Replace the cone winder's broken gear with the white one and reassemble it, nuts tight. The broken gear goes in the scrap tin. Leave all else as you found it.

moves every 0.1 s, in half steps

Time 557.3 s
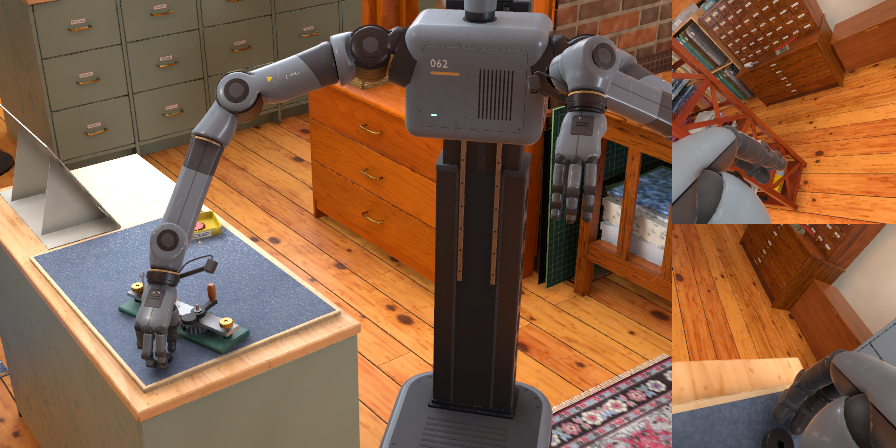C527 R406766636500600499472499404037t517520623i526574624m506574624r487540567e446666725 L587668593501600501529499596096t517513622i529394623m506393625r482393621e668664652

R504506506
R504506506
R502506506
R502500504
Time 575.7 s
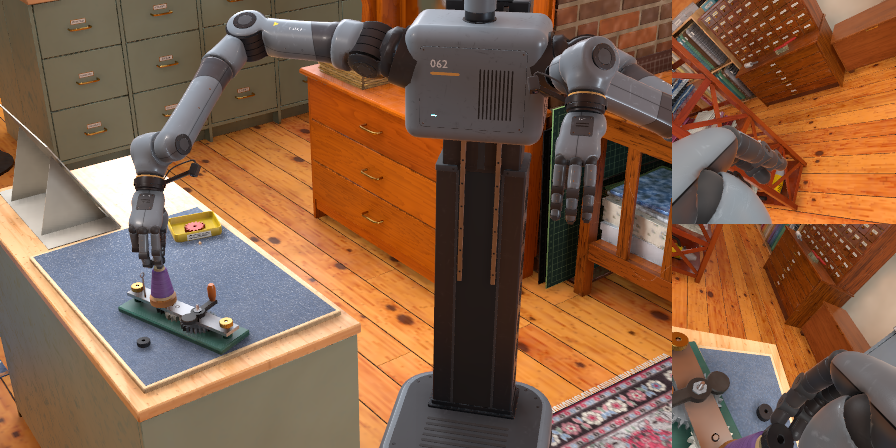C527 R400734677500600498490498401028t517524623i526569625m506569624r487540567e450645769 L587668593501600501529499596096t517513622i529394623m506393625r482393621e668665652

R507500509500486500500i499494498
R505502510500470500500
R505502508500436500500e489580457
R508504503500416500500e484586429
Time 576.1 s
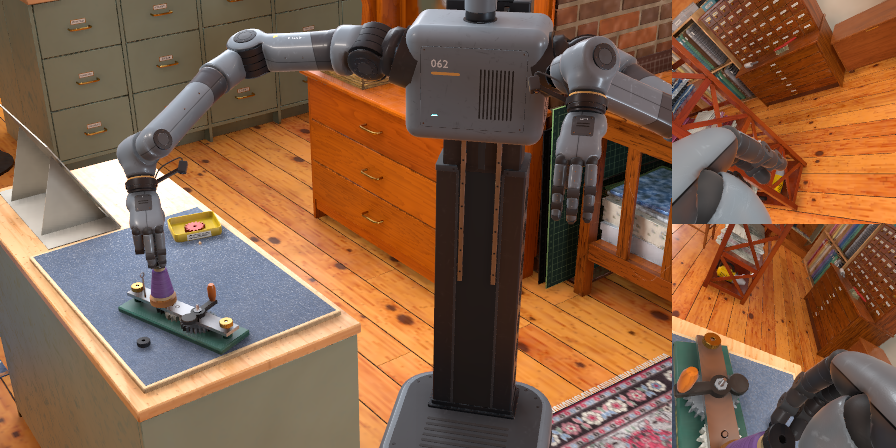C527 R400734677500600498524498403028t517524623i525569624m506569624r487540567e449655768 L587668593501600501529499596096t517513622i529394623m506393625r482393621e668665652

R508502503500442498500
hold
hold
Ri500498500
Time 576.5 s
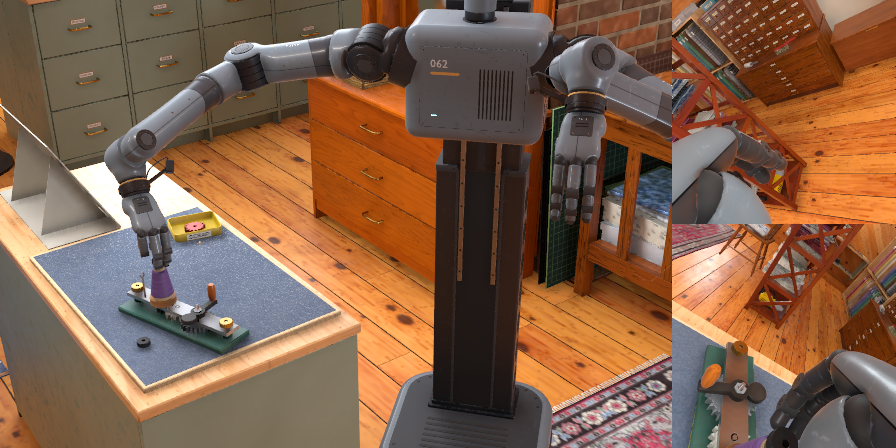C527 R400734677501600498540498408026t517524623i525566624m506569624r487540567e448661762 L587668593501600501529499596096t517513622i529394623m506393625r482393621e668665652

Rt500503500i500501500m500497500
Rt500505500i500503501m500495500
Rt500502500i500502501m500499500
Rt500503499i500499500m500499499r500500499
Rt501506498i500496499m500497498r500500497
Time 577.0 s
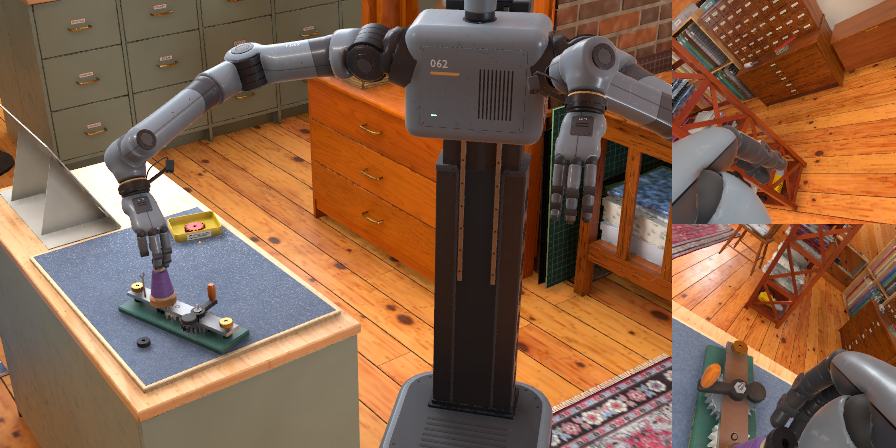C527 R400734677501600498540498408023t517528623i525568625m506568625r487540566e448661762 L587668593501600501529499596096t517513622i529394623m506393625r482393621e668665652

R504500506t501510497i500494498m500494498
Rt501507498i500495499m500495498r500500497
Rt500507498m500495498r500500497
Rr500500497
Ri500496499m500495499r500500497e505542484
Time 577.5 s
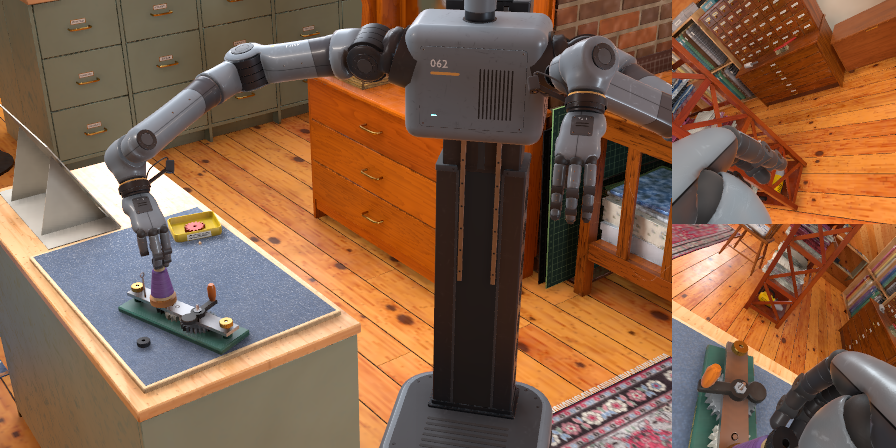C527 R400734677501600498540498408020t517531622i525566624m506567624r487540562e448661762 L587668593501600501529499596096t517513622i529394623m506393625r482393621e668665652

R504500504r500500497e513576481
R504500502i500495499e518588472
R504500500500498502500r500501498e519582462
Re520578454
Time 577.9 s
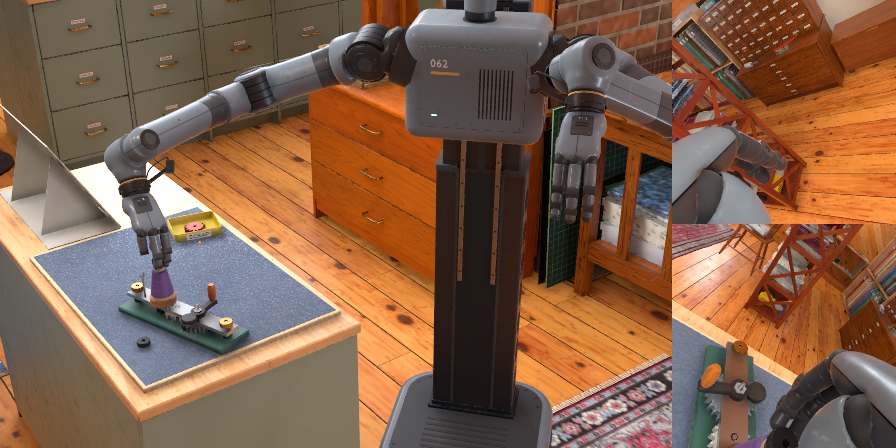C527 R400734678500600498540498408019t517530622i525566624m506567624r487540559e453677762 L587668593501600501529499596096t517513622i529394623m506393625r482393621e668665652

R504498500500500500500t501509498m500494498r500501498e522574444
Rt501510498i500495499r500501499e523568436
R504498498r500501499e524560426
Rm500494498r500501499e524552420
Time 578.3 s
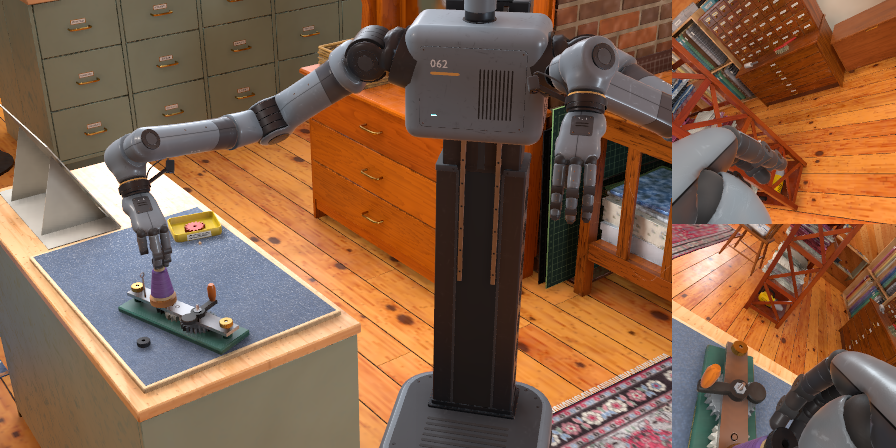C527 R400734678501600498540498408019t517530623i525565624m506567624r487542557e460693754 L587668593501600501529499596096t517513622i529394623m506393625r482393621e668665652

R504498498e522542418
R506498494500534502500e533542457
R505498490502580504500
R509500489502606504500e569556505
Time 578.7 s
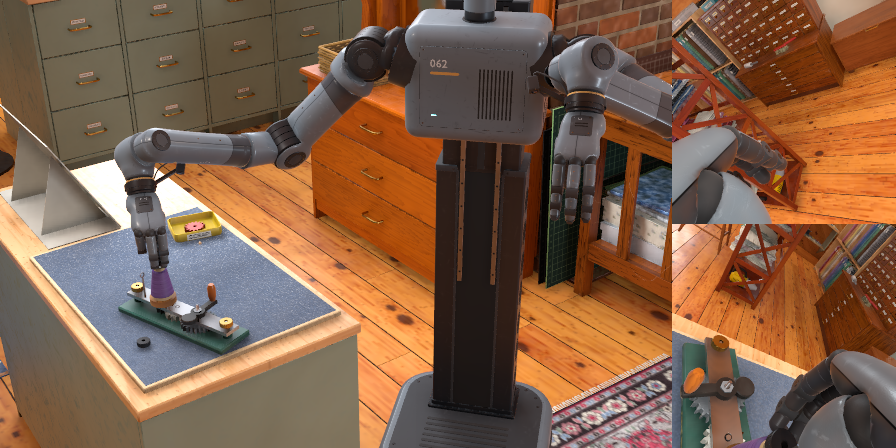C527 R400734678500600500512500401019t517529623i525564624m506566624r486542556e470704749 L587668593501600501529499596096t517513622i529394623m506393625r482393621e668665652

R511502487498614502500e577556488
R511504485498616502500e576550468 L504502500
R511504487498616502500t502512497r500501500e568540444
R511502489498614502500
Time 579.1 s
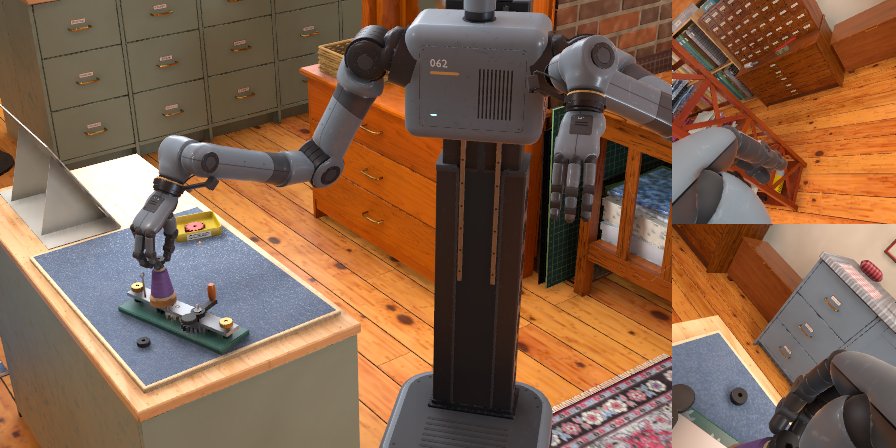C527 R401735677499600500431499428018t515530623i525562624m506567624r486542556e488716746 L587668593501600501529499596096t517513622i529394623m506393625r482393621e668665652

R509502489498614502500t503513497m500493498
R509500489500614500500e519504408
R507500493502614500500t502508498m500488497e491490414
R506502498502616502500t501504499i500497500m500488497e480478405 L502502504
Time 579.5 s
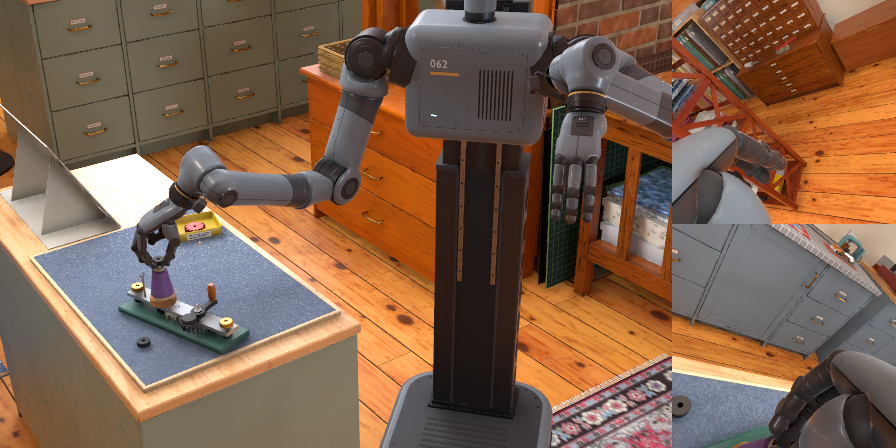C527 R401735675499600499400500507012t518538621i525561623m506573626r486543556e495718730 L587668592501600501529499596096t517513622i529394623m506393625r482393621e668665652

R506500500500616502500m500486496
R508500501500616500500
R510500501502614498500t499500500i500498499 L508500503
R514500499502580498500
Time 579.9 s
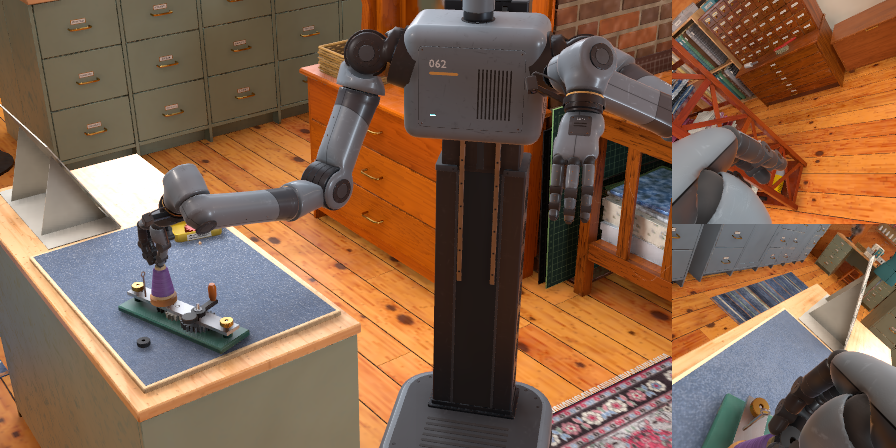C527 R399735676498600498441500581013t519539621i525562624m506574626r486543556e489710709 L586668593501600501529499596096t517513622i529394623m506393625r482393621e668665652

R516500497502534500500t499501499m500487496
R518500499t500501499i500496499m500494498
R520500498500500498500t500501499i500496499m500501500
R518500497500464498500t499500500i500497499m500502500 L512502503
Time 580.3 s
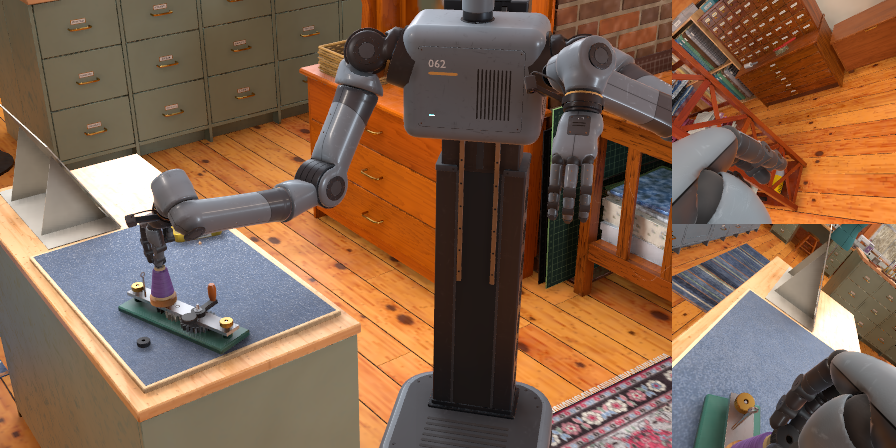C527 R400735676498600499454500589018t519537621i525568625m506575626r486543556e488707705 L586668593501600501529499596096t517513622i529394623m506393625r482393621e668665652

R516502497500418498500t499499500i500496499m500502500
R512504501500392498500t500498501i499494499m500502500
R506504504500384498500t500497501m500501500e506534600 L504500504
R504506502500380498500t500498500i499492498
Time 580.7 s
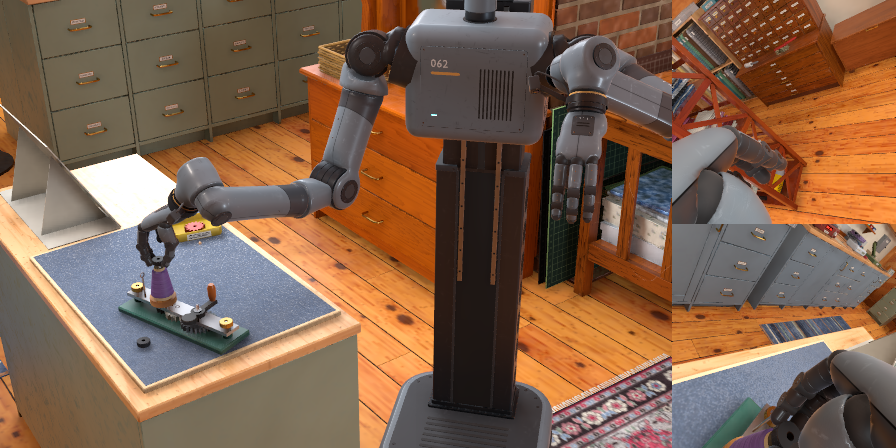C527 R401735676499600500407499537022t519535622i526570625m506578627r486543556e494716723 L588668593501600501529499596096t517513622i529394623m506393625r482393621e668665652

R504506502500380498500i499493498e484508598
R504504502498382500500
R500502506498382500500t500496500i500502500m500497499r500499502 L502502504
R498500506498382498500t499494502i500504501m500494499r500498506
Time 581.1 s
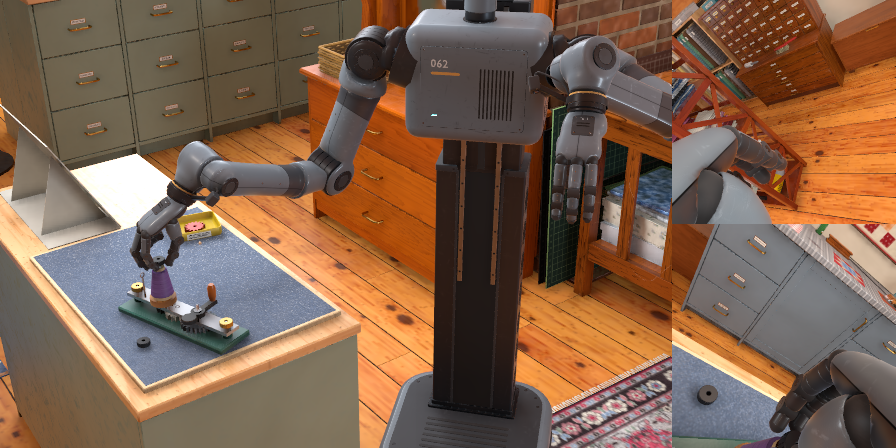C527 R402735675499600500408499461020t519534622i525564624m506578627r486543556e490717745 L587668593501600501529499596096t517513622i529394623m506393625r482393621e668665652

R498498506498382498500t499493502i500504501m500493499r500497506
R496496506498382500500t499494502i500503501m500494499r500498506
R493494507498382500500t499498501i500499500r500499506e406438499
R493494509498384498500i500496500m500493499e405434469
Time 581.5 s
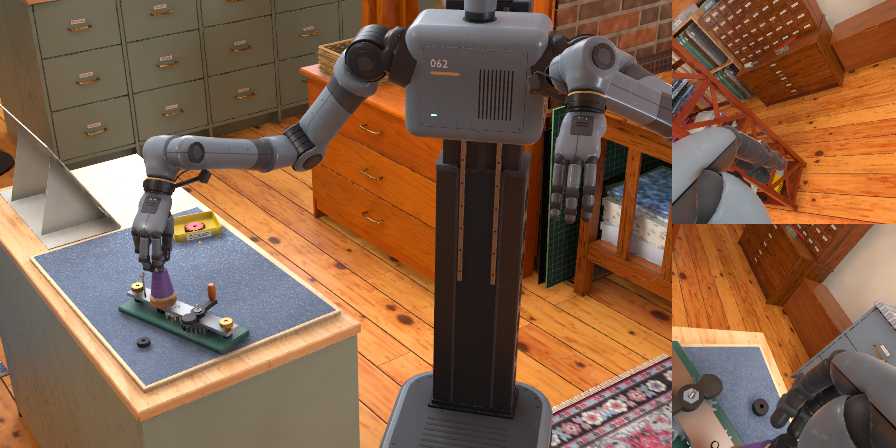C527 R401735677498600501483501401027t518526624i525568625m506570625r487540564e474706755 L587668593501600501529499596096t517513622i529394623m506393625r482393621e668665652

R496494506498384498500t499504499i500498500m500497499r500500502e409430445
R496494504496418498500t500509498i500498500m500497499r500500499
R498494502498466498500t500513496i500497498m500497498r500500497
Rt500514496i500496498m500496498
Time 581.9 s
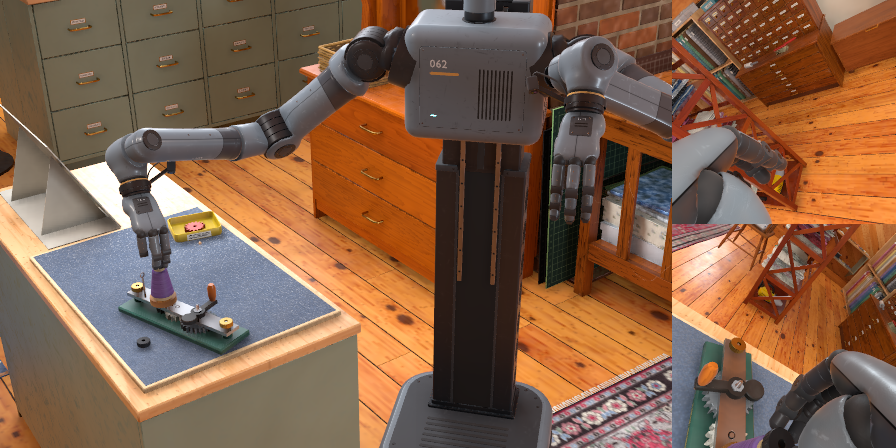C527 R400734678499600500539500408021t518528623i525566625m506566624r487540565e462697750 L587668593501600501529499596096t517513622i529394623m506393625r482393621e668665652

R504498500498500500500i500494499m500496499r500500497 L506500504
R506498498498534502500i499494499m500496499r500500497
R508498495500580502500
R509500493498608500500t501512497r500500497
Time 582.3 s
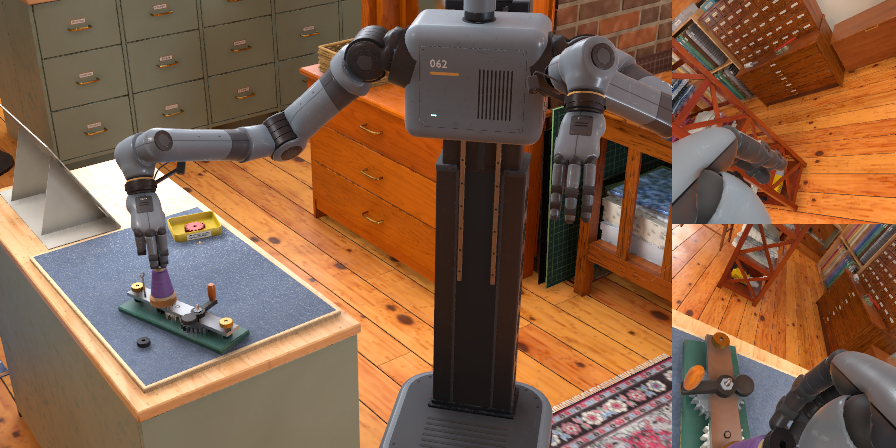C527 R400734678498600500512501401019t516529623i525564624m506565624r487540562e468701754 L587668593501600501529499596096t517513622i529394623m506393625r482393621e668665652

R509500493496616500500t502513497r500500497e568554499
R507500493498616500500e566552471
R506498496498616500500t504513497r500501498e558546447
R504498496498616502500
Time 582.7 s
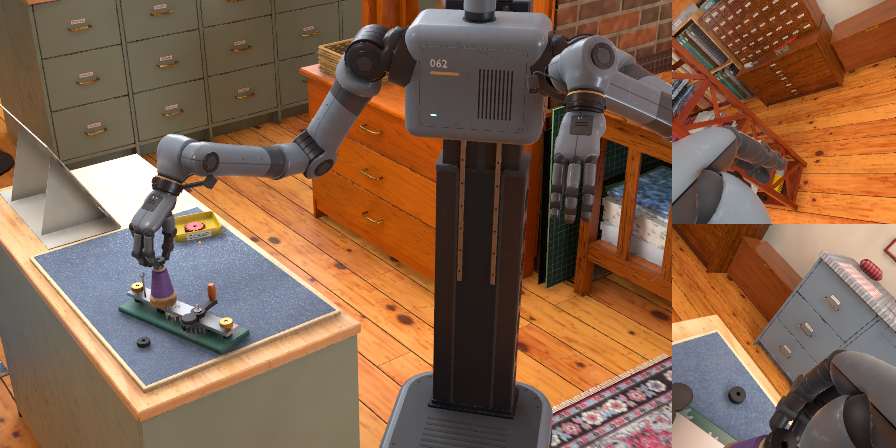C527 R400734678500600499431500428019t516530623i525565624m506566624r487540559e484713753 L587668593501600501529499596096t517513622i529394623m506393625r482393621e668665652

R504498496500616502500
R504496496500616502500t503511497m500495498r500501499
R502496496500614504500
R502496498500614504500
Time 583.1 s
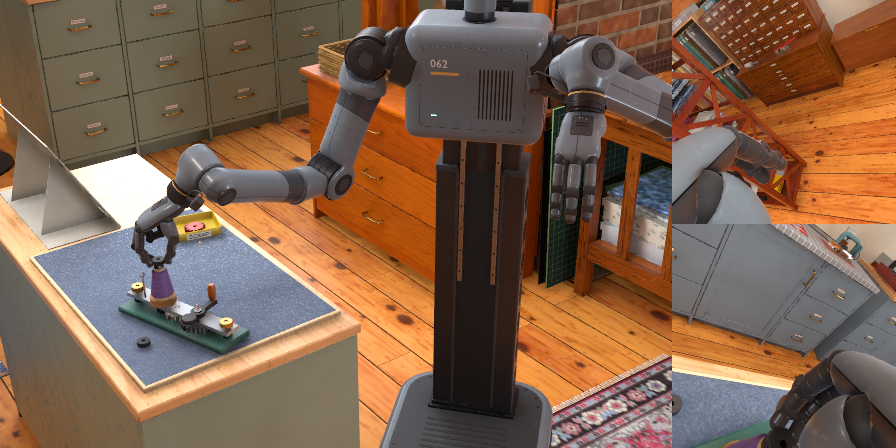C527 R400735678500600499400500507019t517530623i525565625m506566624r487542557e492717734 L587668593501600501529499596096t517513622i529394623m506393625r482393621e668665652

R500496498500616502500r500501499
R500496500502616502500e462452381
R500494500502616502500
R500494500500582502500
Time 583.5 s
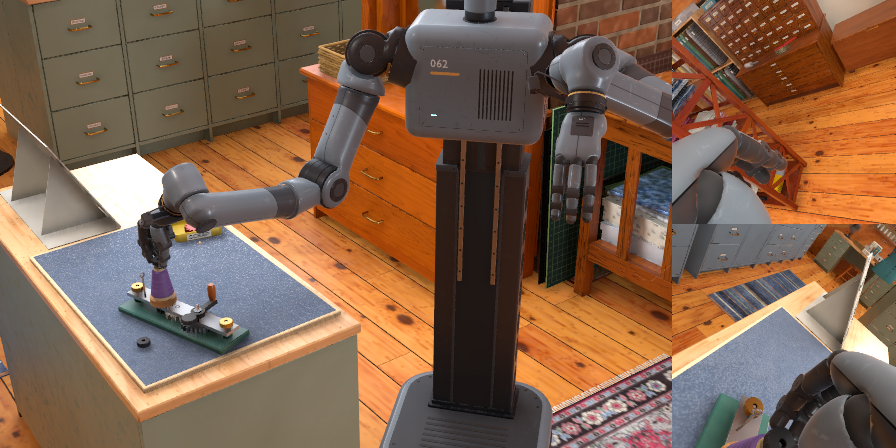C527 R400735678499600499443501582019t518530623i525566625m506566624r486543557e487710712 L587668593501600501529499596096t517513622i529394623m506393625r482393621e668665652

R502494502500534502500t501510497
Rt501504499i500497499m500498499
R502494502500498500500t500499500i500500499m500500499
R502496502500464500500t500499500i500501500m500501500
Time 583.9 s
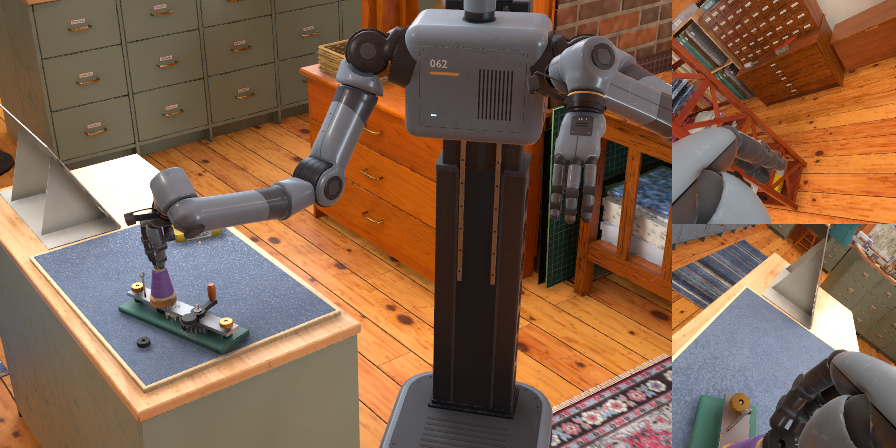C527 R400735678499600499455500589020t518529623i525566624m506566624r486543557e486708708 L587668593501600501529499596096t517513622i529394623m506393625r482393621e668665652

R502496502500416500500t500498500i500502500m500502500
R506500502500390500500t500498500i500502500m500502500
R506502502500384500500e511530589
R504504502500384498500
